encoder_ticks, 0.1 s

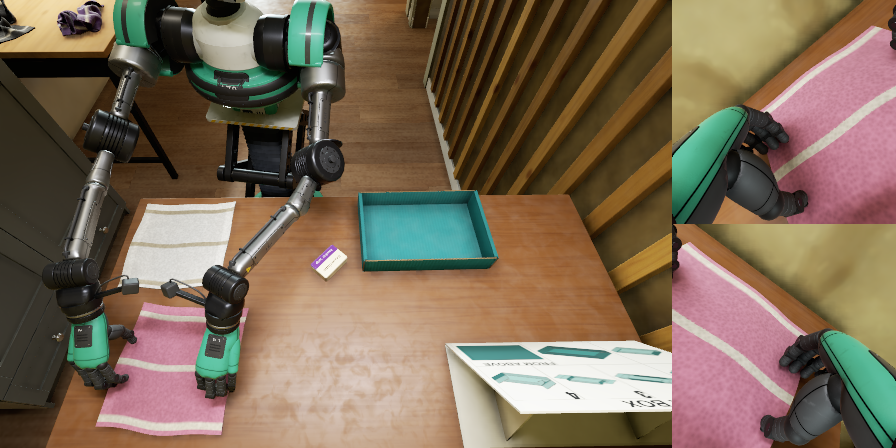R joints 77 3 -45 29 41 -52 9, 748 -84 23, -1 8 -100, 98 18 1, 60, tips 15 9 124, 21 84 125, 4 84 125, -13 85 121, -27 87 109. L joints 70 11 -45 47 33 -59 27, 733 112 24, 0 -10 -100, -100 0 0, 59, tips 15 -10 124, 21 -84 125, 4 -84 125, -12 -84 122, -28 -86 110. Torso joints 230. Base. Camera 833 375 774, -54 -8 -84, -15 99 0
2921,2079,1534,2378,2517,1457,2156,60,15,9,124,21,84,125,4,84,125,-13,85,121,-27,87,109,2843,2171,1532,2584,2426,1376,2353,59,15,-10,124,21,-84,125,4,-84,125,-12,-84,122,-28,-86,110,230,0,0,2048

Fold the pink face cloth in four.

2921,2071,1536,2357,2519,1470,2147,61,15,9,124,21,84,125,4,84,125,-13,86,121,-27,88,109,2840,2167,1531,2575,2424,1385,2352,59,15,-9,124,21,-84,125,4,-84,125,-12,-85,122,-27,-85,110,230,0,0,2048
